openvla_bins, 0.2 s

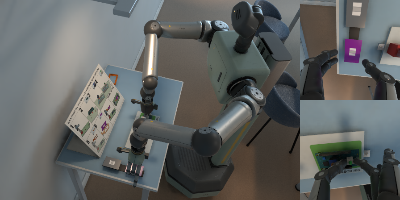R -15 96 1514, -1 57 82, 25 -79 56, 13, tips 0 -16 144, 23 89 140, 0 15 146, -23 79 145. L -69 323 1269, -9 67 74, 24 -71 67, 62, tips 0 41 145, 23 -39 147, 0 -39 147, -23 -103 129. Base. Camera 2037, 7 -63 -78

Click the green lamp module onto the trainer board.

128 128 128 128 128 128 34 128 125 128 128 128 127 128 131 128 128 129 128 128 128 128 128 128 128 124 128 128 128 128 128 128 128 128 128 128 128 128 128 128 128
